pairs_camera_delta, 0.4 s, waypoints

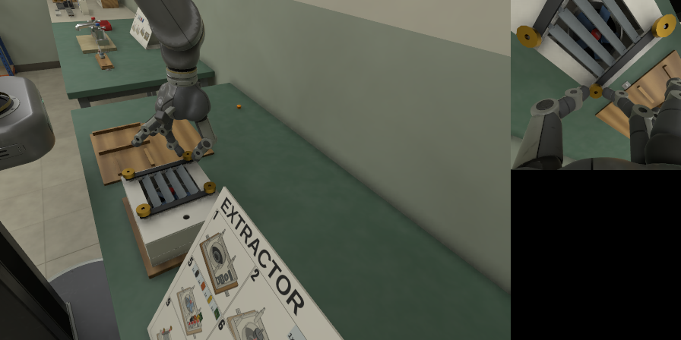R -164 -47 676, -9 77 63, -95 -27 18, 21, tips 0 -23 175, 30 120 161, 0 21 177, -30 117 164. Base. Camera 511, 5 -78 -63

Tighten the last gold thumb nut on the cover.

position x=+0 y=+0 z=-1 rotation rx=-2.4 ry=+35.8 rz=+28.8 grip=-16 thumb thumb_x=+0 thumb_y=+13 thumb_z=-4 index index_x=+0 index_y=-12 index_z=+8 middle middle_x=+0 middle_y=-19 middle_z=-7 ring ring_x=+0 ring_y=-7 ring_z=+6 | base forward=+0 left=+0 turn_left=+0.0
